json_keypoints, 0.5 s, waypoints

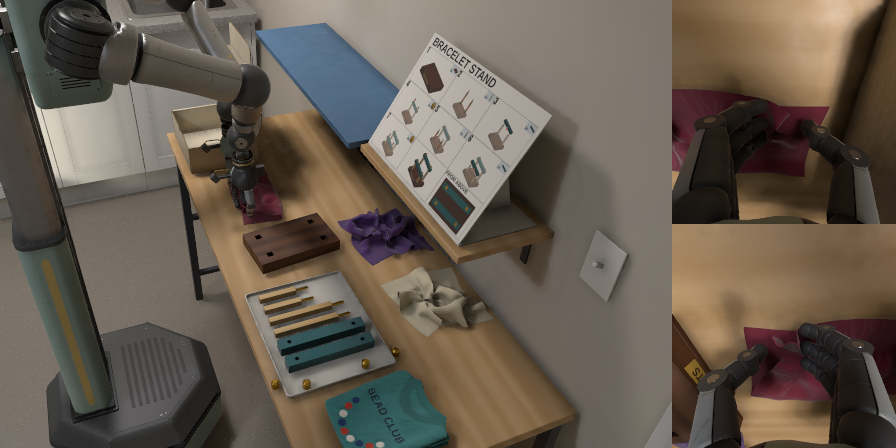R 428 4 27, 2 -1 -100, 3 100 -1, 38, tips 0 -28 145, 23 27 147, 0 27 147, -23 27 146. L 441 181 26, 0 0 -100, 5 100 0, 38, tips 0 29 145, 23 -27 147, 0 -27 147, -23 -27 146. Base. Camera 67 -1433 1113, 32 72 -61, 92 -39 3
{"right": {"points": [426.5, 5.4, 146.6, 427.7, -25.0, 27.0, 429.2, 32.5, 26.3], "thumb": [0.0, -28.2, 144.7], "index": [23.0, 26.6, 146.6], "middle": [0.0, 27.0, 146.6], "ring": [-23.0, 26.8, 146.3]}, "left": {"points": [440.7, 181.6, 145.6, 442.2, 210.5, 25.5, 439.4, 152.4, 25.6], "thumb": [0.0, 29.0, 145.3], "index": [23.0, -26.6, 146.5], "middle": [0.0, -26.9, 146.5], "ring": [-23.0, -27.0, 146.4]}, "base": [0.0, 0.0, 0.000]}

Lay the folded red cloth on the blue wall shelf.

{"right": {"points": [425.7, 1.2, 206.2, 426.9, -29.4, 86.6, 428.4, 28.4, 85.8], "thumb": [0.0, -28.5, 144.8], "index": [23.0, 26.7, 146.5], "middle": [0.0, 27.4, 146.6], "ring": [-23.0, 26.5, 146.5]}, "left": {"points": [442.0, 185.7, 205.6, 443.5, 215.1, 85.5, 440.7, 155.9, 85.6], "thumb": [0.0, 29.9, 145.2], "index": [23.0, -26.8, 146.5], "middle": [0.0, -27.6, 146.5], "ring": [-23.0, -27.6, 146.2]}}
